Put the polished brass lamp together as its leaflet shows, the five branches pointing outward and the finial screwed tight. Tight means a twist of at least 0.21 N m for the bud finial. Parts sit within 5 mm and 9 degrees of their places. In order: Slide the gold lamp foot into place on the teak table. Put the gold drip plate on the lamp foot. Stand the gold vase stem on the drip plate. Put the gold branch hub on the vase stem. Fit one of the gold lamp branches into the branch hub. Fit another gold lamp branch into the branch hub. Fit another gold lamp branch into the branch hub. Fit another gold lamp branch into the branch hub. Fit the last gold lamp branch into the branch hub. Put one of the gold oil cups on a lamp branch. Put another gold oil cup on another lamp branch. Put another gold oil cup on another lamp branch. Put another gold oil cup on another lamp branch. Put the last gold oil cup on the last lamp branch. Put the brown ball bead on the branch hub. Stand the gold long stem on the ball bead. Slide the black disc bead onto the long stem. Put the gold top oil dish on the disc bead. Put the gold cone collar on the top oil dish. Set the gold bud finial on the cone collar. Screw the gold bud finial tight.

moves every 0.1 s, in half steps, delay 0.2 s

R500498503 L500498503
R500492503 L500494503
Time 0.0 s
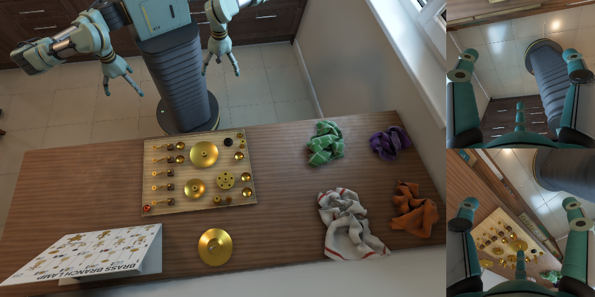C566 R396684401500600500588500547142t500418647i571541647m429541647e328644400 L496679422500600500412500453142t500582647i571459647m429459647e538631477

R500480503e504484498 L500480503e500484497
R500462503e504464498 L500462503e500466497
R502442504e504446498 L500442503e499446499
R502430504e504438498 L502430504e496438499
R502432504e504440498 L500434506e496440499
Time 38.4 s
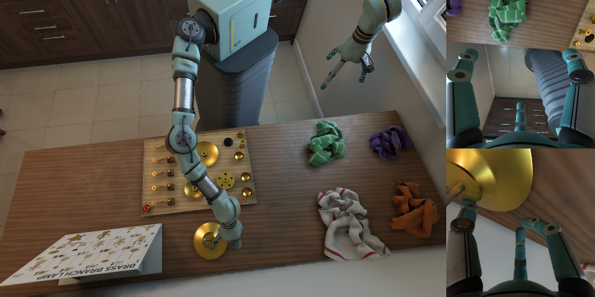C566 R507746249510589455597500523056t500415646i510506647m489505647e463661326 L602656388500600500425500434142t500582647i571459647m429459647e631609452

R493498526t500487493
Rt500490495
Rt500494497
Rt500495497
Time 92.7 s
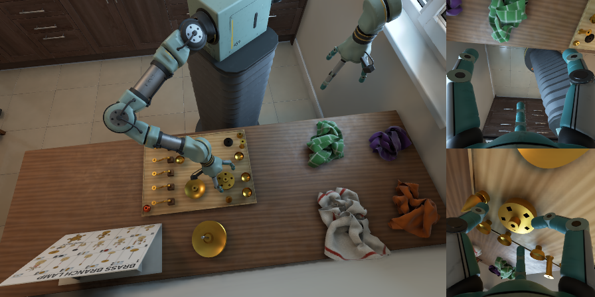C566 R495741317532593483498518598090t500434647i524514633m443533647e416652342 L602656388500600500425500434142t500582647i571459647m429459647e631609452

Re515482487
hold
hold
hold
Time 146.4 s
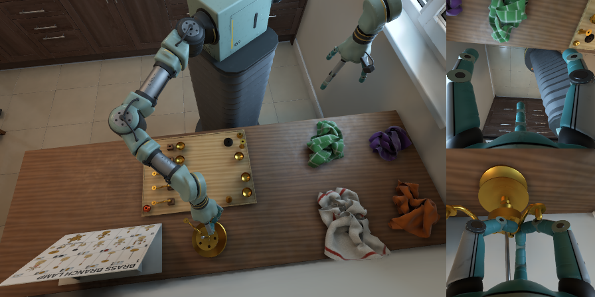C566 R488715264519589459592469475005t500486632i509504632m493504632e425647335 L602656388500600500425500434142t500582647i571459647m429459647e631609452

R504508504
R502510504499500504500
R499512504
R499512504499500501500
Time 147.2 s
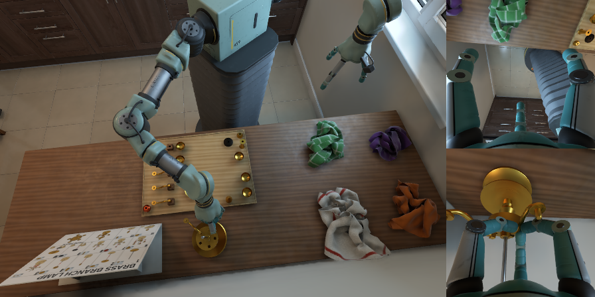C566 R489719264514589457593474475005t500486632i509504632m493504632e428649334 L602656388500600500425500434142t500582647i571459647m429459647e631609452

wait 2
R496498504501492501500
R492498506500484503500
R485496508500472503500
R479498508502464504500
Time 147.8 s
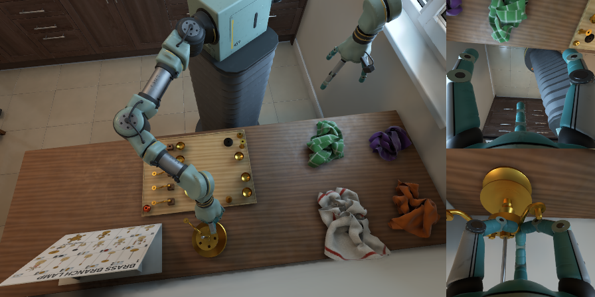C566 R489719264514589458594474477005t500486632i509504632m493504632e427649334 L602656388500600500425500434142t500582647i571459647m429459647e631609452

R475498507500458506500i499497498m501496498
R475498507500454506500
R475498504500454506500
R473496503500454506500
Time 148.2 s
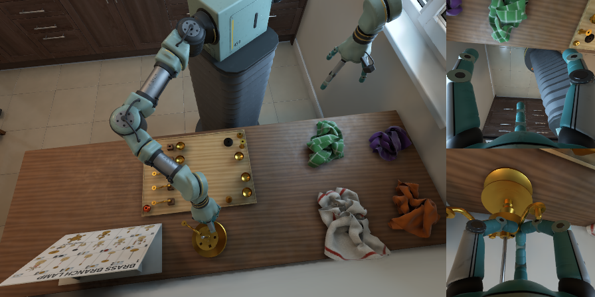C566 R486719265520590461597477496005t500486632i509504632m493504632e424648336 L602656388500600500425500434142t500582647i571459647m429459647e631609452

R475496501500454506500
R476496500497454506500
R477496498497452506500
R476498497497452506500
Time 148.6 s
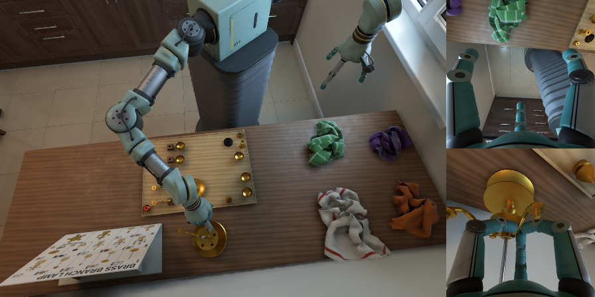C566 R482719266526591468596480521005t500486632i509504632m493504631e422647337 L602656388500600500425500434142t500582647i571459647m429459647e631609452

R477498495497452506500e510496495
R478498494497454506500
R480496493496454504500
R480498490496454504500
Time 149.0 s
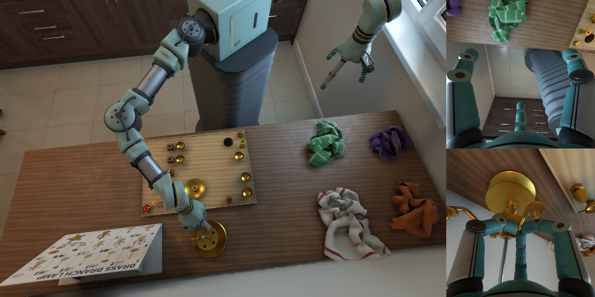C566 R478719265531591474587483546005t500486632i508504632m493504631e422646337 L602656388500600500425500434142t500582647i571459647m429459647e631608452

R480498490496452504500
R481498488496454504500
R485496489496460504500
R488496492496468504500
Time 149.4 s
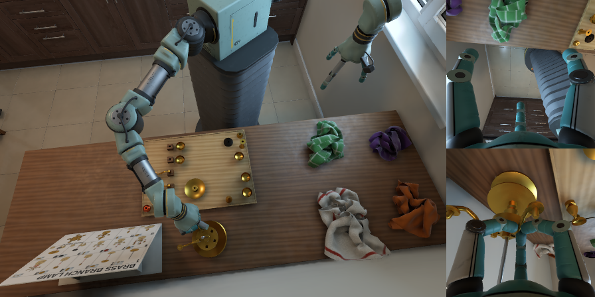C566 R475719263535592481573486567005t500486632i508504632m493505631e424647336 L602656388500600500425500434142t500582647i571459647m429459647e631608452

hold
hold
R499496501
hold
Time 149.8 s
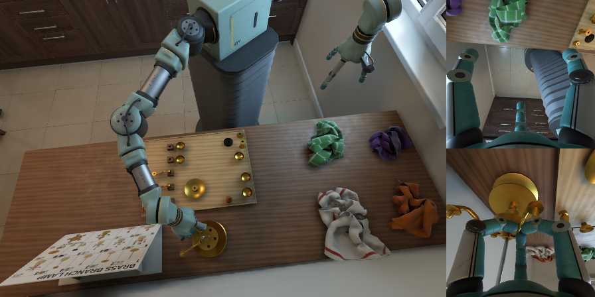C566 R473719262536592485561489578005t500486632i508504632m493505631e427647335 L602656388500600500425500434142t500582647i571459647m429459647e631608452

hold
hold
R500498503t500503498i500498499m500498499
Rt500500499i499500500m501500500
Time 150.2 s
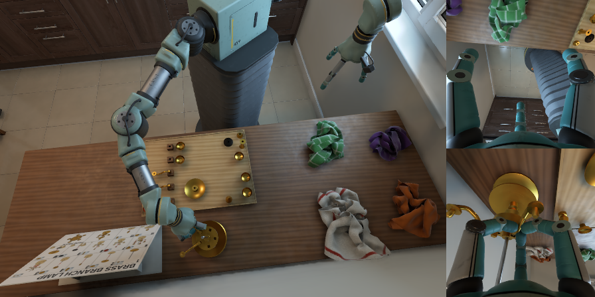C566 R473719261536592485561489579005t500486633i508504632m493505631e427648334 L602656388500600500425500434142t500582647i571459647m429459647e631608452

Rt500498500i501501500m499501500
Rt500497500i503501500m497501500
Rt500496500i504502500m496501500
Rt500493500i509505501m489505501
Rt500491501i511506501m484508501
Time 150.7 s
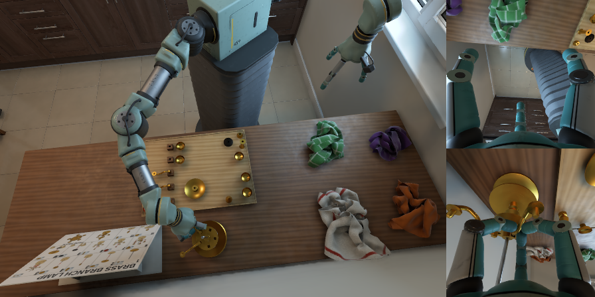C566 R473719261535592485561489579009t500483633i510506632m492506631e427648334 L602656388500600500425500434142t500582647i571459647m429459647e631608452

Rt500494500i509505501m487506501
Rm494503501
hold
Ri501501500
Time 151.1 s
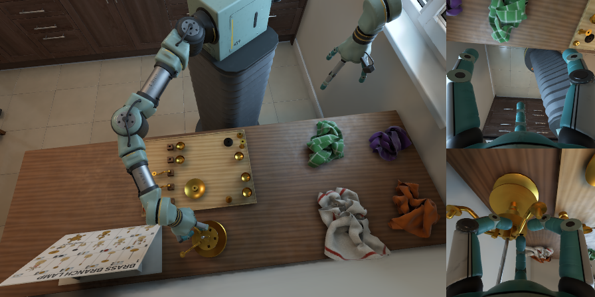C566 R473719261535592485561489579033t500475633i520511633m478513632e427648334 L602656388500600500425500434142t500582647i571459647m429459647e631608452

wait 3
R500490503
R500480503
R499466504
R495456509
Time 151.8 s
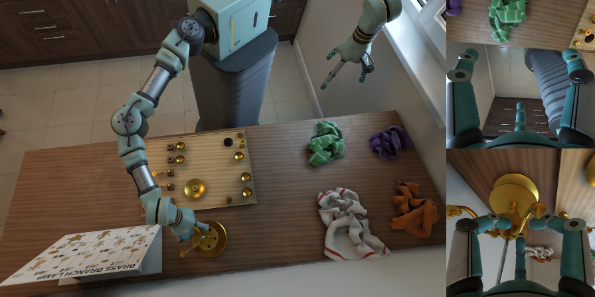C566 R473719261535592485561489579035t500475633i522513633m477513633e427647334 L602656388500600500425500434142t500582647i571459647m429459647e631608452

R488448519500496500500
R478440534499492499500
R462444554497486500500
R444456579497476500500
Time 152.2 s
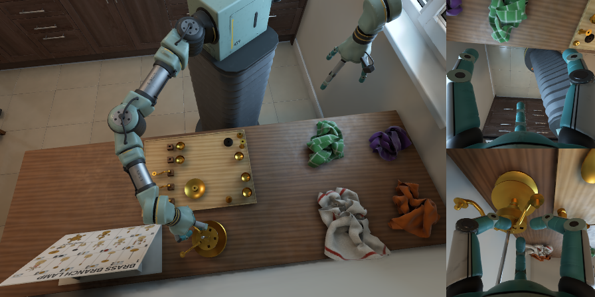C566 R472713262536592486560489579035t500475633i522513633m477513633e423644336 L602656388500600500425500434142t500582647i571459647m429459647e631608452

R431470600497468500500
R425482613497464500500
R421494617496462499500e416472578
R422504619496460499500e419474580
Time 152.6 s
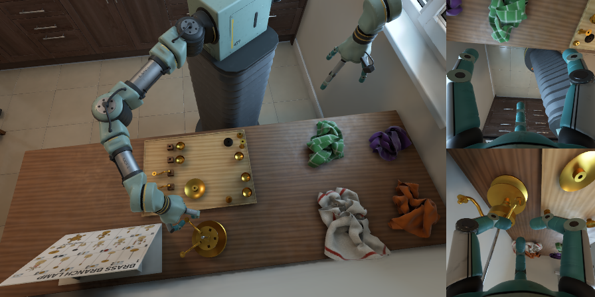C566 R463706274537592488549491587035t500475633i522513633m477513633e409639346 L602656388500600500425500434142t500582647i571459647m429459647e631608452

R422516619496458499500e428482580
R424526617494458497500e439480579
R425538613494460497500e448480572
R426550611494460497500e455480570
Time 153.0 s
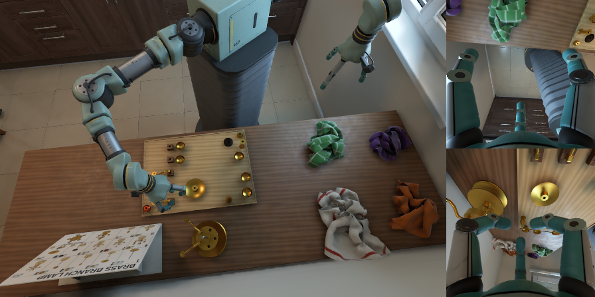C566 R450707293539592494529494596035t500475633i522513633m477513633e396635360 L602656388500600500425500434142t500582647i571459647m429459647e631609452

R429556608496462496500e463488561
R429562605494462495500
R435566595494466495500
R445574582496470496500
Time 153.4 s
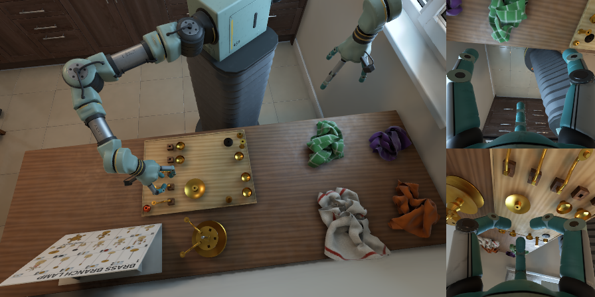C566 R439716311541591500507497600035t500475633i522513633m477513633e389632372 L602656388500600500425500434142t500582647i571459647m429459647e631609452

R459578563497478497500
R472576542499484499500
R484566523
R494550513
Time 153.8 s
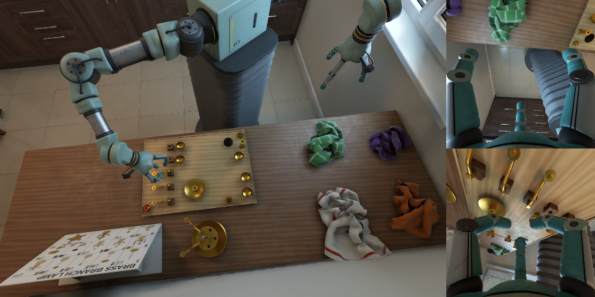C566 R430728323544590505491499600035t500475633i522513633m477513633e387634375 L602656388500600500425500434142t500582647i571459647m429459647e631609452

R496532507
R497516506499500501500e501514493
hold
R500498503
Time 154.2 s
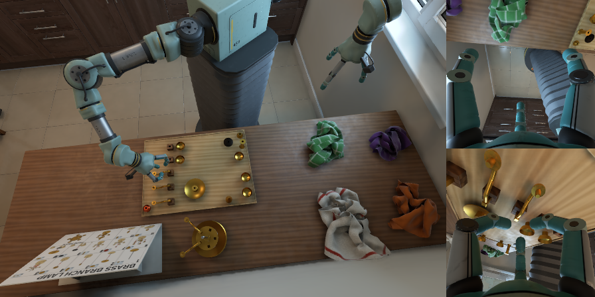C566 R429737325543590506488499599035t500475633i522513633m477513633e388636372 L602656388500600500425500434142t500582647i571459647m429459647e631609452

hold
hold
hold
hold
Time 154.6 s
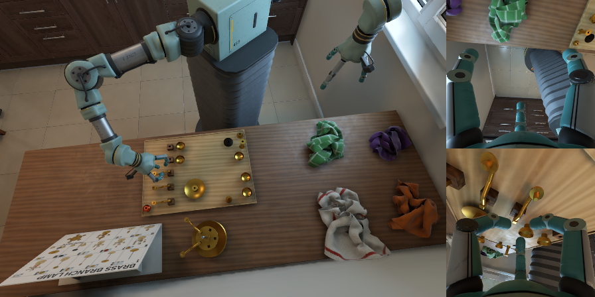C566 R428737325543590505488500599035t500475633i522513633m477513633e388637373 L602656388500600500425500434142t500582647i571459647m429459647e631609452

R501496501
R501498501
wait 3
R501506501499500499500
R500516500
R500530500
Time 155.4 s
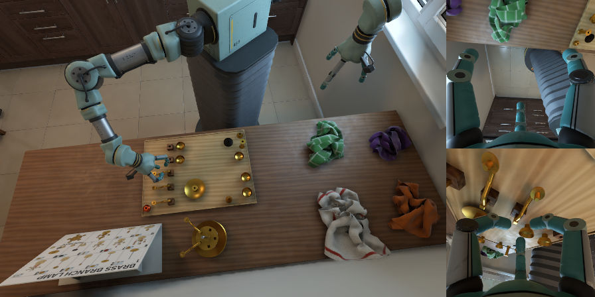C566 R429737325543590505488500599035t500475633i522513633m477513633e388637373 L602656388500600500425500434142t500582647i571459647m429459647e631609452

R499536501
R500534503
R500526503
R500514503
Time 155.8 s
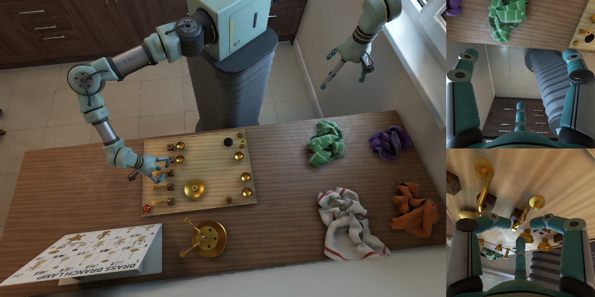C566 R429743325544590505488500599035t500475633i522513633m477513633e390639369 L602656388500600500425500434142t500582647i571459647m429459647e631609452

R500506503
hold
hold
hold
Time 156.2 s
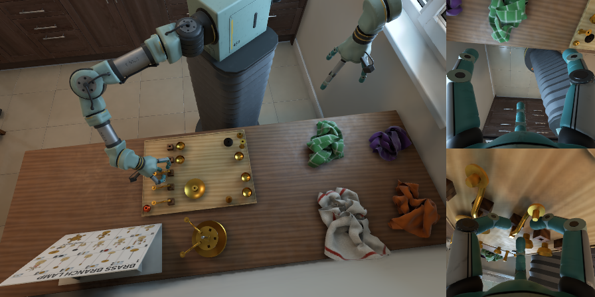C566 R429745325544590505488500599035t500475633i522513633m477513633e391640368 L602656388500600500425500434142t500582647i571459647m429459647e631609452

Rt500504500i496498500m504498500
Rt500505500i495497500
Rm504498500
Rt500503500i495497500m504497500
Rt500503500i495497500m504497500
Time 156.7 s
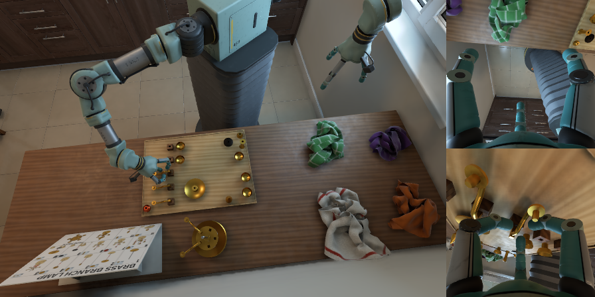C566 R429745325544590505488500599026t500479633i518510633m481511633e391640368 L602656388500600500425500434142t500582647i571459647m429459647e631609452

Rt500503500i495497500m504497500
R500496503t500504500i495497500m504498500
Rt500504500i495497500m505498500
Rt500504500i495497500m505498500
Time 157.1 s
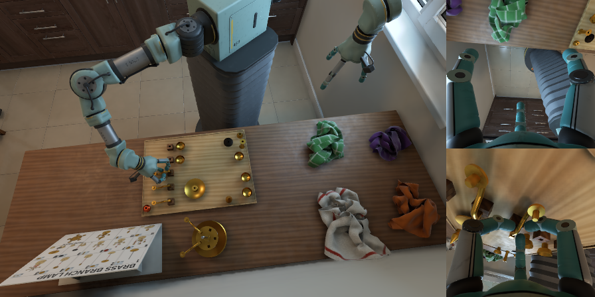C566 R429745325544590505488500599016t500483633i512507633m486508633e391640368 L602656388500600500425500434142t500582647i571459647m429459647e631609452

Rt500504500i495497500m504497500
Rt500499500i500500499m504497500
Rm505497500
Rt500503498i496497497m502499498
